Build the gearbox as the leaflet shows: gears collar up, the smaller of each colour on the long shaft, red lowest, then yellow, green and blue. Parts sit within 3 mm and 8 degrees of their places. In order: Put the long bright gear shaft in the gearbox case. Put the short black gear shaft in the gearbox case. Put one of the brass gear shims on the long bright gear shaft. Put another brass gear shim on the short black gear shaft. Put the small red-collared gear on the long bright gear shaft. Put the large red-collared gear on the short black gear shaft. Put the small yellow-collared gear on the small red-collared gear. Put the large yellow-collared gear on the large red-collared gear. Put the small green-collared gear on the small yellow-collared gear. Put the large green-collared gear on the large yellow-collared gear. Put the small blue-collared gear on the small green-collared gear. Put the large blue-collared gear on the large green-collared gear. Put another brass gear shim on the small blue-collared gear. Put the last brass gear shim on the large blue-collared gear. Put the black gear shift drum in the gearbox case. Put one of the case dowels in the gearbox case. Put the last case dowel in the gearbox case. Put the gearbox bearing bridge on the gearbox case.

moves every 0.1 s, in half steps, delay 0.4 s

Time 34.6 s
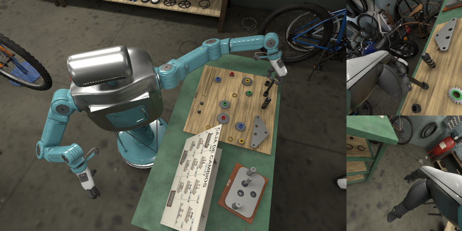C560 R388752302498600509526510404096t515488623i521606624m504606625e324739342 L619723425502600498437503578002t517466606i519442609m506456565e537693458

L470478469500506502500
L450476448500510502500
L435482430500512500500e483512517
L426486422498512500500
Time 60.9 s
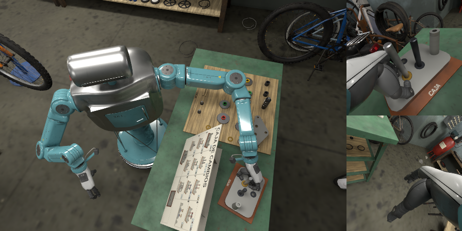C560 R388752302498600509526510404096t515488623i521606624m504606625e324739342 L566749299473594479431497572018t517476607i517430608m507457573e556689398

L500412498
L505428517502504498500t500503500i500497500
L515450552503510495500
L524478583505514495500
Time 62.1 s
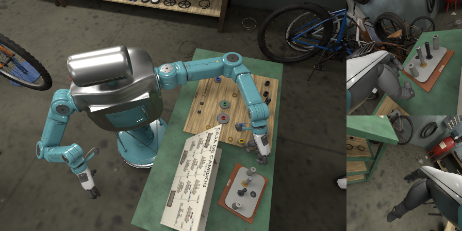C560 R388752302498600509526510404096t515488623i521606624m504606625e324739342 L573727326478597486443499582022t517479607i517427608m507457574e555685424

L465548557503516495500
L478550536501510496500
L489544518502506498500
L495528507502504498500
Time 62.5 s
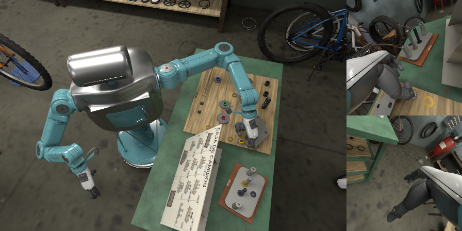C560 R388752303498600509526510404096t515488623i521606624m504606625e324739343 L566733348484598492455500589022t517479607i517427608m507457574e547688444

hold
L500504500
hold
hold
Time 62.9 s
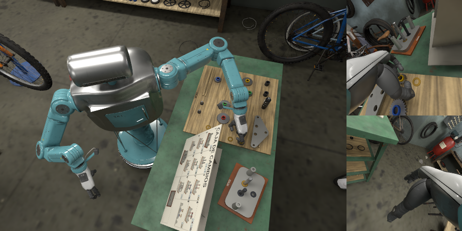C560 R388752303498600509526510404096t515488623i521606624m504606625e324739343 L561742357487599494462500593022t517479607i517427608m507457574e542688452

L493514497e501510496
L489532496500500502500e503508495
L491542495
L495542497
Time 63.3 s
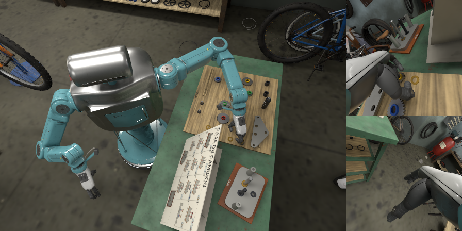C560 R388752302498600509526510404096t515488623i521606624m504606625e324739343 L561744357487599495463500593022t517479607i517427608m507457574e542688452

L496534499
L498524500
L500512500
hold
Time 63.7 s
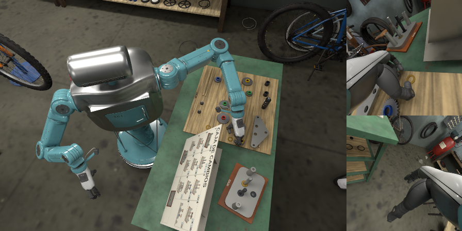C560 R388752302498600509526510404096t515488623i521606624m504606625e324739343 L559750356487599495463500593022t517479607i517427608m507457574e543689451

hold
Lt500497500i500503500
Lt500495500i500505500
Li500505500
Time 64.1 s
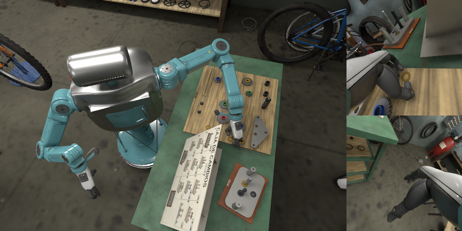C560 R388752303498600509526510404096t515488623i521606624m504606625e324739343 L559755356487599495463500593022t517479607i517427608m507457574e544689450

Li501505500
Li501505500
Lt501498500i501505500
Lt500497500i500505500
Lt500496500i500505500
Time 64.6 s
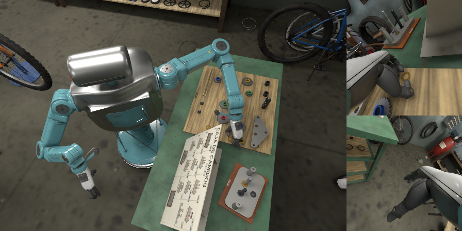C560 R388752303498600509526510404096t515488623i521606624m504606625e324739343 L559755356487599495463500593016t517475607i517432608m507457574e544689450

Lt500500499i500501499
Lt501497498i501503498m500500498
Lm500500497
Lt500496499i500504499m500500497
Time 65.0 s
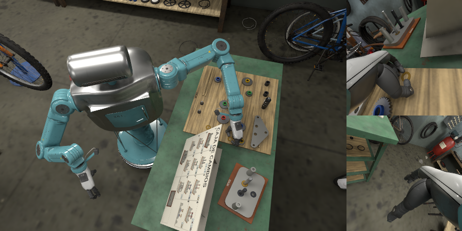C560 R388752303498600509526510404096t515488623i521606624m504606625e324739343 L559755356487599495463500593012t517474607i518437608m507457574e544689450

Lm500500497
Lm500500497
hold
Li501505498m500500497
L500498500
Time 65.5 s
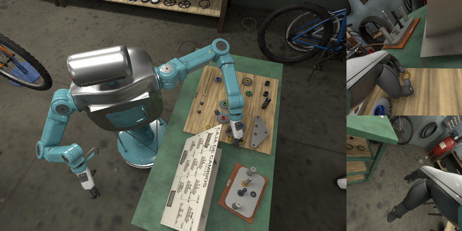C560 R388752303498600509526510404096t515488623i521606624m504606625e324739343 L559755356487599495463500593011t518473607i518436608m507457572e544689450

L500494500m500500497
L500486500
L500480500
L500476500m500499499
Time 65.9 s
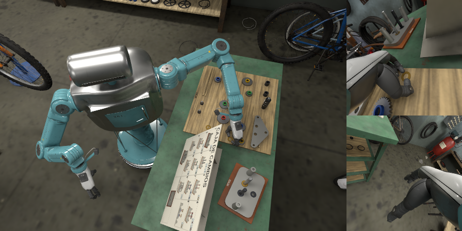C560 R388752303498600509526510404096t515488623i521606624m504606625e324739343 L559755356487599495463500593011t518472607i518436608m507457568e544689450

L500478500
L500486500
hold
hold
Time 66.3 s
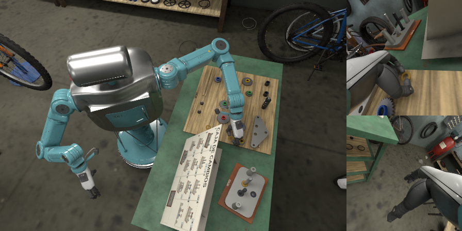C560 R388752302498600509526510404096t515488623i521606624m504606625e324739343 L559752356487599495463500593011t518472607i518436608m507457565e543688450

hold
L510482490500496500500
L523466478500492500500
L538460461500490500500e522506464
L552460446500486500500
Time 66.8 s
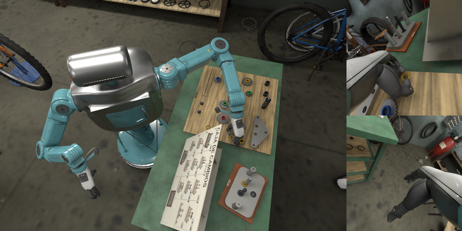C560 R388752302498600509526510404096t515488623i521606624m504606625e324739343 L559749356487599495463500593011t518472607i518436608m507456565e543688451

L562460437500484500500
L565460430500482500500
L560462427500482500500
L553462422500482500500
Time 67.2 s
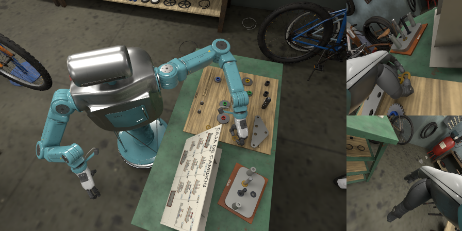C560 R388752303498600509526510404096t515488623i521606624m504606625e324739343 L563744352487599494459500591011t518472607i518436608m507456565e545688447

L538460416498482500500
L521458411498482500500
L498458409500482498500
L480458408500482498500
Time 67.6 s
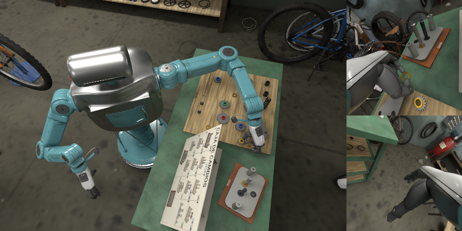C560 R388752302498600509526510404096t515488623i521606624m504606625e324739343 L576735337486599493447499585011t518472607i518436608m507456565e553686432

L465460413500482500500e500478417
L454466419500482500500e494476420
L448472422500484498500t498498498e489476427
L449482426500486500500e485484427
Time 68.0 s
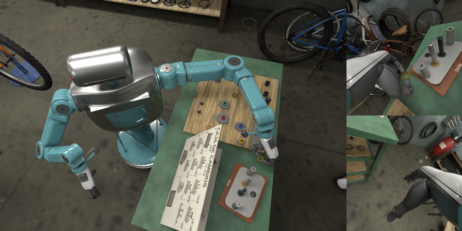C560 R388752303498600509526510404096t515488623i521606624m504606625e324739343 L581726318487599491437499578011t518472607i518436608m507456565e556684413

L457500436500486500500e484492434
L465518449498488500500
L479526471498492500500
L490526488
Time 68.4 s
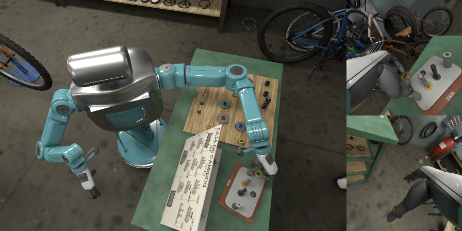C560 R388752302498600509526510404096t515488623i521606624m504606625e324739342 L572719300488599489427499569011t517472607i518436608m507456565e555679395

L497518496
hold
hold
hold
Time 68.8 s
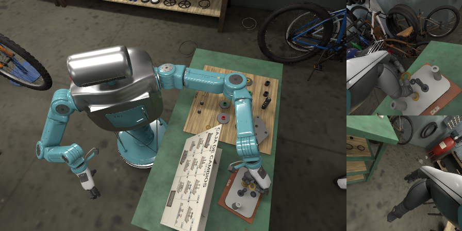C560 R388752302498600509526510404096t515488623i521606624m504606625e324739343 L564721290488599488422498562011t516472607i518436609m507456565e552678385

L489506498
L479514496498498500500
L479520496
L485524496
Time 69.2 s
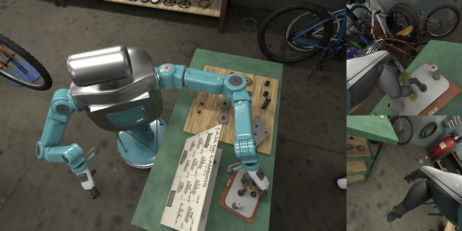C560 R388752302498600509526510404096t515488623i521606624m504606625e324739343 L564723289488598487422498562011t516472607i518436609m507456565e552679384

L492522499
L498516500
L500508500
hold
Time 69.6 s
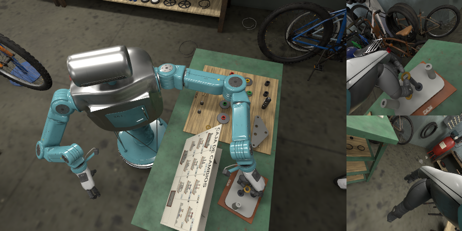C560 R388752302498600509526510404096t515488623i521606624m504606625e324739343 L561726288488598486421499561011t516472607i518436609m507456565e552680384

hold
hold
L500514500
L500532500
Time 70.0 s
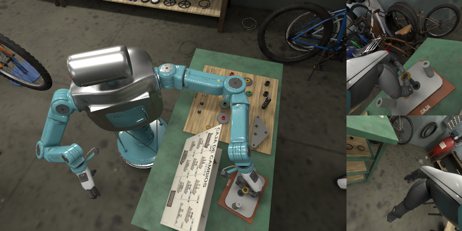C560 R388752302498600509526510404096t515488623i521606624m504606625e324739343 L560729288488598486421499561011t516472607i518436609m507456565e552681383

L500546500
L500552500
L500554500e499512496
L500552502e500510498
L500540502
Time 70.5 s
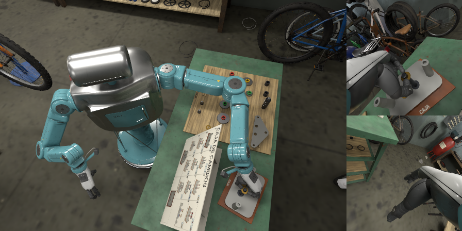C560 R388752302498600509526510404096t515488623i521606624m504606625e324739343 L560733288488598487421499562011t516472607i518436609m507456565e552682383

L500528500
L502512500
hold
hold
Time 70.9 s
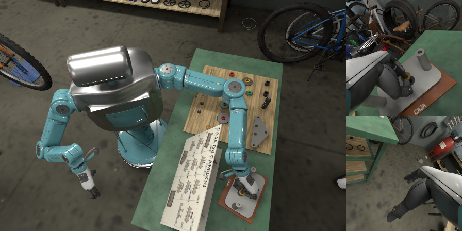C560 R388752302498600509526510404096t515488623i521606624m504606625e324739342 L560744288488598487421499562011t516472607i518436609m507456565e552685383

L500502500
Lt501498499i501504498
Lt500499499i500502499
Lt500501500i500499500
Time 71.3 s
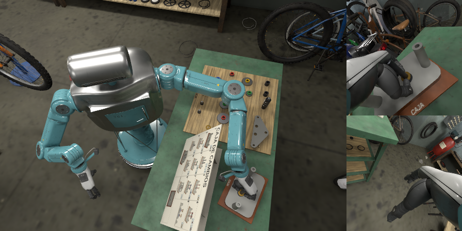C560 R388752302498600509526510404096t515488623i521606624m504606625e324739342 L560747288488598486421499562011t516472607i518436609m507456565e552687382

Lt499502500
Lt499503500i500497500
Lt499505500i499494500m500501503
Lt500502499i499495499m500500506
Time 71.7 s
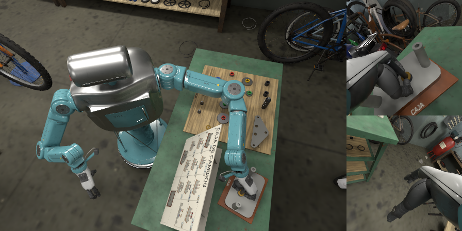C560 R388752302498600509526510404096t515488623i521606624m504606625e324739342 L560747288488598486421499562011t517472607i518436608m507456565e552687382

Lm500500506
Lt501499500m500500506
hold
L500496500
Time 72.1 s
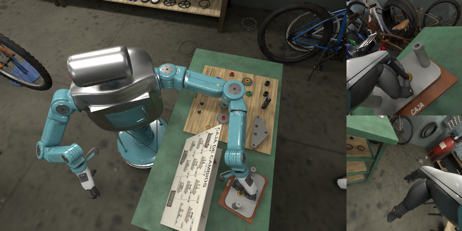C560 R388752302498600509526510404096t515488623i521606624m504606625e324739342 L560747288488598486421499562016t516476607i517433609m507456565e552687382

L500482500
L500462500
L500440500
L500424500m499500501
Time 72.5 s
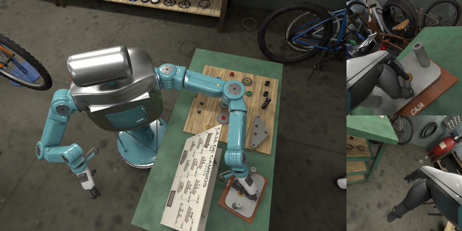C560 R388752302498600509526510404096t515488623i521606624m504606625e324739342 L560747288488598486421499562018t516476607i517430608m507456573e552687382

L500416502500502500500
L501412508e502470510
L503414532498506500500i500501500e508468537
L504422558498510500500
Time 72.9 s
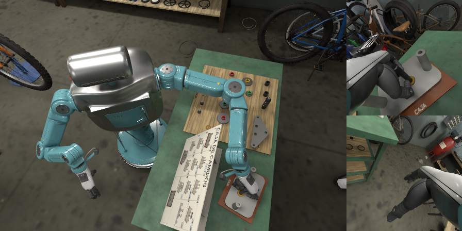C560 R388752302498600509526510404096t515488623i521606624m504606625e324739342 L560740288488598486421499561018t517476607i517430608m507456574e552685383

L508446584498512502500
L511470598498512502500
L510492606498510502500
L510504608498510502500
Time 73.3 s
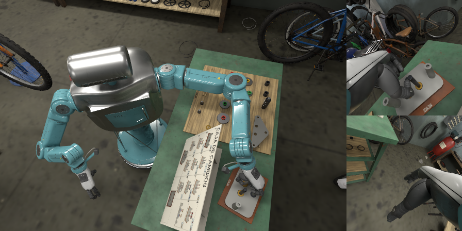C560 R388752302498600509526510404096t515488623i521606624m504606625e324739342 L560722291488598486423500563018t517476607i517430608m506457574e553679387

L510512608501512504500
L510518608501512504500
L510520608499512504500
L510518608498512502500e467534605
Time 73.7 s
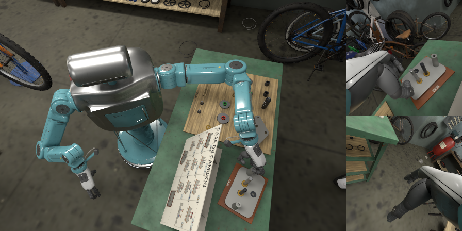C560 R388752302498600509526510404096t515488623i521606624m504606625e324739343 L562714311486598485428500569018t517476607i517431608m506457574e556680407

L510518608498512502500e457534595
L510520606499512504500e452534587
L510518606501512504500e446532584
L510518606500510502500e444532573
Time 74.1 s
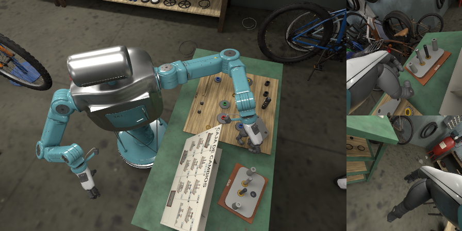C560 R388752302498600509526510404096t515488623i521606624m504606625e324739343 L564717334483597485434500575018t517476607i517431608m506457574e553686431

L510518606498510502500e439530567
L510518608499512504500e439526559
L512518607501512504500e443524548
L512516605500512502500e444526540
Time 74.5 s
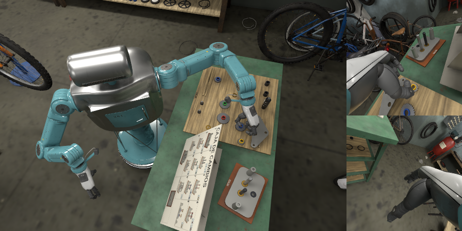C560 R388752303498600509526510404096t515488623i521606624m504606625e324739343 L566721357480597485441500581018t517476607i517431608m506457574e543693451

L510518606500512502500e449522533
L510518606498510502500e454520526
L512516605498510502500e459516521
L512518607500512502500
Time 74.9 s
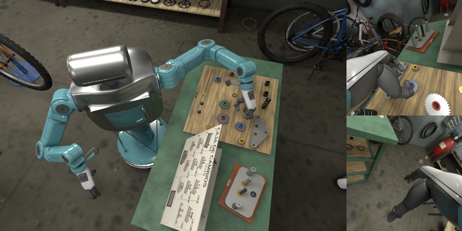C560 R388752302498600509526510404096t515488623i521606624m504606625e324739343 L569724380477596486447500585017t517476607i517431608m506457574e529700464

L510518606501512504500
L510518606501512504500
L510518606500512502500
L512518605500512502500
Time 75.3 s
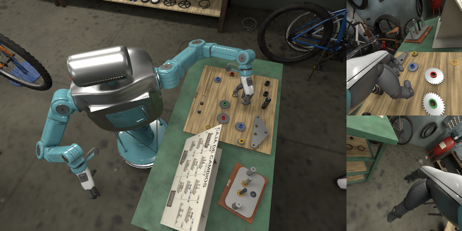C560 R388752303498600509526510404096t515488623i521606624m504606625e324739342 L571728402475596486454501589017t517476607i517431608m506457574e519705471

L512518605500510502500
L512518605502510502500
L511520602503512504500
L510520596503512504500
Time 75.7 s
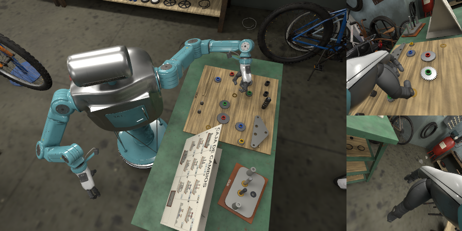C560 R388752303498600509526510404096t515488623i521606624m504606625e324739343 L573732425472595488462501593017t517476607i517431608m506457574e514704473

L510522583502510502500
L508520570502508502500e538472483
L507520550502506502500e536474484
L506516534
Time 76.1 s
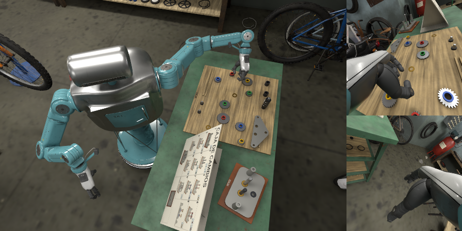C560 R388752303498600509526510404096t515488623i521606624m504606625e324739343 L575736448469594489470501595017t517476607i517431608m506457574e517701473

L503510516
hold
hold
hold
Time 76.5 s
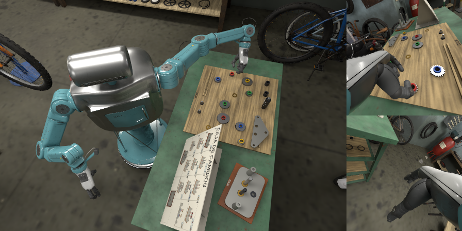C560 R388752303498600509526510404096t515488623i521606624m504606625e324739343 L576740463467594490475501597017t517476607i517431608m506457574e524696469

L498518498
L494534499
L492542499500502502500
L494542499
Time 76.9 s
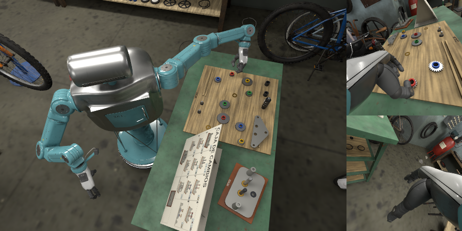C560 R388752303498600509526510404096t515488623i521606624m504606625e324739342 L577742465467594491476500597017t517476607i517431608m506457574e525696468

L498534498
L500524500
hold
hold
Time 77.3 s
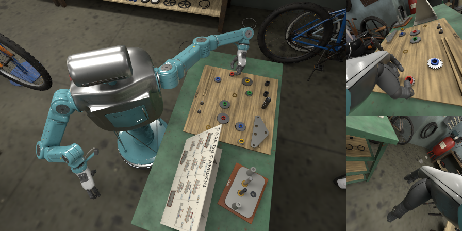C560 R388752303498600509526510404096t515488623i521606624m504606625e324739342 L575747465467594492476500597017t517476607i517431608m506457574e525699468

L500500500
Lt501495500i501505500
hold
Li501505500
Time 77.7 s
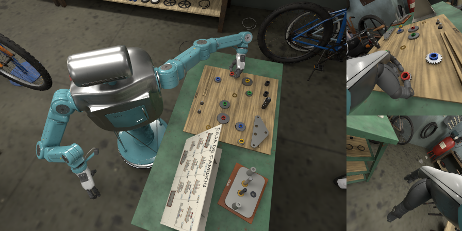C560 R388752302498600509526510404096t515488623i521606624m504606625e324739342 L575753465466594492476500597017t517476607i517431608m506457574e525702467

Li500505500
Lt500499500i500505500
Lt500498500i500501500
Lt500495497i501506497m500500499
Lt501488494i502512493m501500497
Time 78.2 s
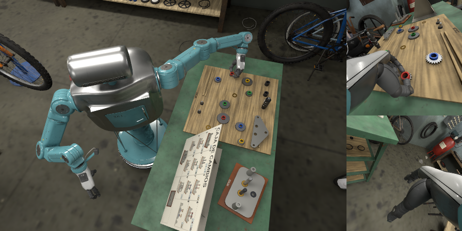C560 R388752302498600509526510404096t515488623i521606624m504606625e324739342 L575753465466594492476500597011t517472607i518435608m506457574e525702467

Lt502483491i504517489
Li504517490m500500497
L500498500t501485493i503516492m500500497
L500494500t500489495i502512495m500500497
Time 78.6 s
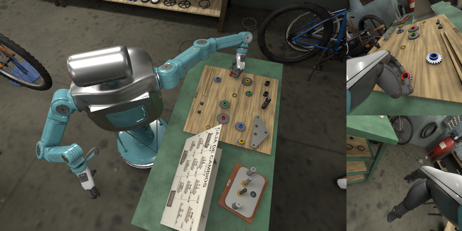C560 R388752302498600509526510404096t515488623i521606624m504606625e324739342 L575753465466594492476500597008t517470607i518437608m506457574e525702467

L500488500t500492496i502510496m500500497
L500484500m500500497
L500480500m500500497
L500476500
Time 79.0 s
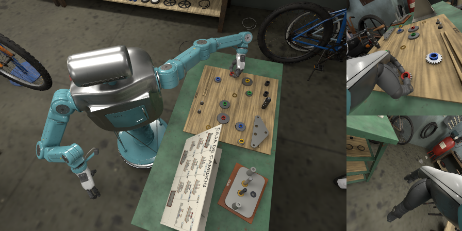C560 R388752302498600509526510404096t515488623i521606624m504606625e324739342 L575753465466594492476500597008t518470607i518438608m506457570e525702467

L500480500m500500497
L500490500
hold
Li502510495m500499499
